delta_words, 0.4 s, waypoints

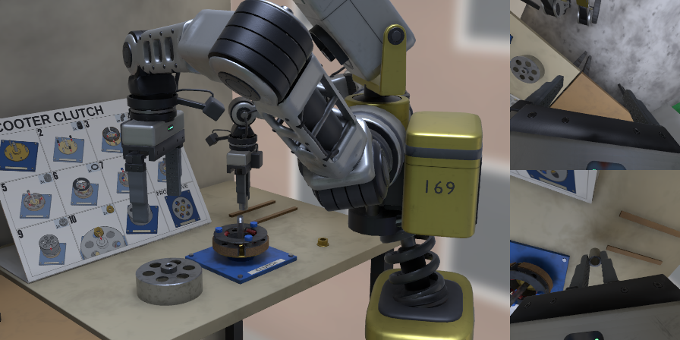R -34 537 1626, -1 100 1, 27 0 96, 21. L -142 322 964, 0 100 0, -27 0 -96, 110. Base. Camera 618, 0 28 96, 100 1 0

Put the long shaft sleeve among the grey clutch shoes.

R left 2 up 67 near 144 tipaway 0 close 21 L right 0 B500500500
